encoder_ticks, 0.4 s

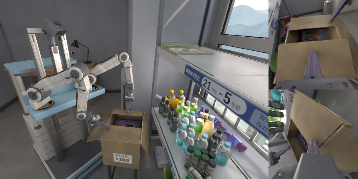R joints -33 56 137 155 55 -98, 575 111 745, 31 62 -72, -32 -64 -70, 0. L joints 58 54 118 58 48 10, 564 348 763, 38 -58 -72, -84 -55 0, 0. Torso joints 658. Camera 1242 -384 1458, -58 69 -43, 76 65 2
1669,2687,3602,3808,2679,935,0,2706,2663,3394,2713,2591,2159,0,658

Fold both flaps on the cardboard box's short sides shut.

1658,2710,3591,3821,2692,932,0,2690,2716,3379,2761,2571,2114,0,658
